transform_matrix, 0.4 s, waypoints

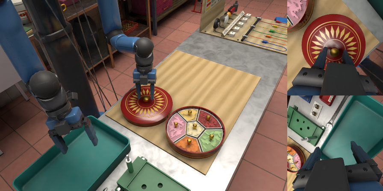R 463 -267 173, 34 -4 -94, -61 -77 -18, 94. L 402 95 79, 14 -20 -97, -79 -61 1, 48. Camera 903 -362 747, -53 47 -70, 72 69 -8
right matrix: 0.717 -0.610 0.337 0.463 -0.636 -0.771 -0.043 -0.267 0.286 -0.184 -0.940 0.173; gripper: 0.094
left matrix: 0.590 -0.795 0.143 0.402 -0.770 -0.607 -0.197 0.095 0.244 0.006 -0.970 0.079; gripper: 0.048

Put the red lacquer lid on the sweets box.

right matrix: 0.720 -0.607 0.338 0.464 -0.631 -0.774 -0.045 -0.266 0.289 -0.181 -0.940 0.173
left matrix: 0.588 -0.795 0.146 0.402 -0.772 -0.606 -0.191 0.096 0.240 0.000 -0.971 0.062; gripper: 0.008
